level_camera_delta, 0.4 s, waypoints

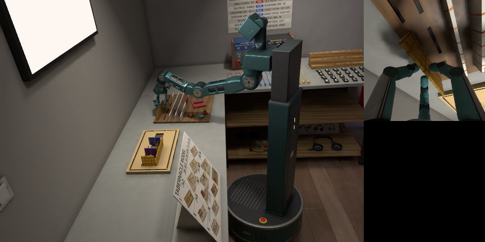R -260 920 1916, -17 97 -15, 36 -8 -93, 25, tips 0 -21 152, 19 11 152, -18 10 152. Base. Camera 992, -6 48 87, 99 11 0

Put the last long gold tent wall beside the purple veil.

R500500500500500500490t500505500i496498500m504498500
